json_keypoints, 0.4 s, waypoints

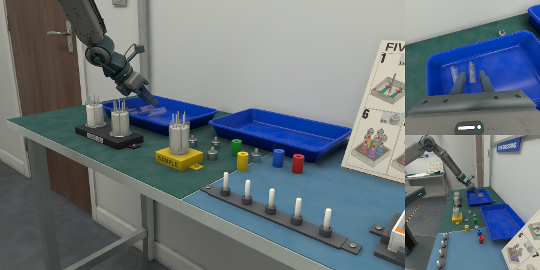R 683 318 53, 69 5 -72, 6 -100 -1, 33. Base. Camera 210 -678 304, 53 79 -31, 83 -55 2
{"arm": {"points": [600.8, 312.0, 139.6, 681.7, 344.6, 53.0, 685.1, 291.7, 52.5]}, "base": [0.0, 0.0, 0.000]}

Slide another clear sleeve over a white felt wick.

{"arm": {"points": [600.3, 312.8, 117.2, 681.2, 346.3, 30.9, 685.2, 293.5, 30.5]}, "base": [0.1, 0.0, 0.000]}
